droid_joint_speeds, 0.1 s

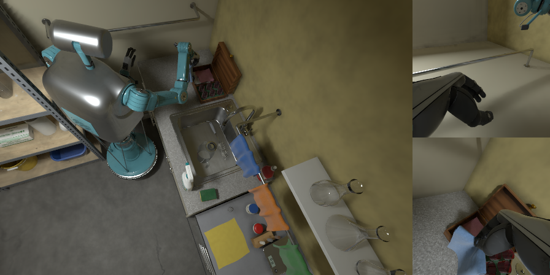R joints 52 20 -21 90 13 -104 43, 579 -264 180, -6 8 -99, 89 -45 -9, 0, tips 16 44 122, 17 58 126, 4 52 124. L joints -5 8 -43 109 58 56 -79, 427 97 192, 97 21 -11, -11 -2 -99, 34, tips 15 -22 124, 21 -71 126, 4 -71 126. Torso joints 410. Base. Camera -371 -678 1278, 42 6 -91, 45 -88 15

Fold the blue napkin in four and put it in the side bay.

[0.04, -0.05, -0.14, -0.16, -0.12, 0.03, 0.01, 1.00, 0.000, 0.000, 0.000, 0.000, 0.000, 0.000, 0.000, 0.000, 0.000, 0.00, 0.00, 0.00, 0.00, 0.00, 0.00, 0.00, 0.65, 0.000, 0.000, 0.000, 0.000, 0.000, 0.000, 0.000, 0.000, 0.000, 0.000, 0.000, 0.000, 0.00]
